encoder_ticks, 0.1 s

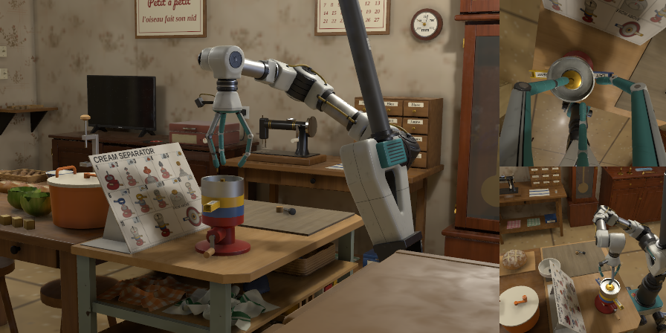R joints 138 6 -89 80 -61 99 -4, 491 135 247, 0 0 -100, -18 -98 0, 64, tips 0 -39 199, 33 19 199, -33 19 199. Torso joints 146. Base. Camera -629 1770 526, 53 -83 -14, -84 -54 1
3613,2121,1033,2955,1357,3175,2005,64,0,-39,199,33,19,199,-33,19,199,146,0,0,2048

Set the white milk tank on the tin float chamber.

3616,2222,1037,3016,1355,3199,1983,94,0,-55,199,48,28,199,-48,28,199,145,0,0,2048
